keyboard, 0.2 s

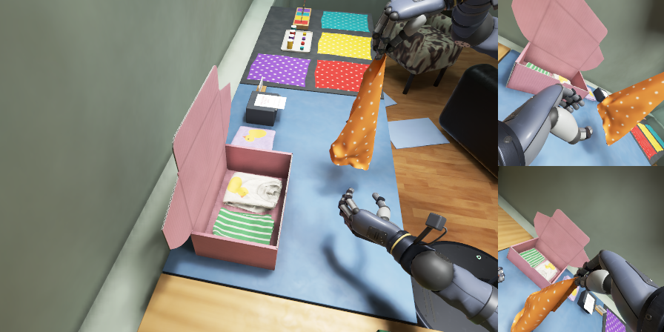R 295 336 648, -26 97 0, -97 -26 -1, 0, tips 15 47 124, 22 56 127, 2 48 125, -13 47 122, -27 49 110. L 278 613 465, 15 24 96, 99 0 -16, 44, tips 15 -17 124, 21 -76 125, 4 -76 125, -12 -76 122, -27 -78 109. Base. Camera 1588, 0 73 68, 100 1 0

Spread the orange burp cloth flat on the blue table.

R> d3 s1 i2 q7 L> a1 k1 e3 x9 thumb 0 -3 0 index 0 3 0 middle 0 3 0
